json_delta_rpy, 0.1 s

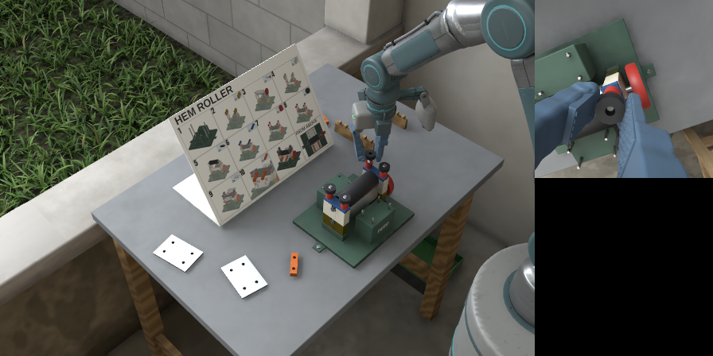R 529 -25 160, 0 -2 -100, -54 -84 1, 24. Base. Camera -177 817 1189, 56 -42 -72, -62 -78 -3

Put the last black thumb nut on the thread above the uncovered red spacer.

{"arm": {"position": {"x": -0.6, "y": 0.1, "z": -1.6}, "rotation": {"roll": 0.0, "pitch": 0.1, "yaw": -1.0}, "grip": 0.00}}
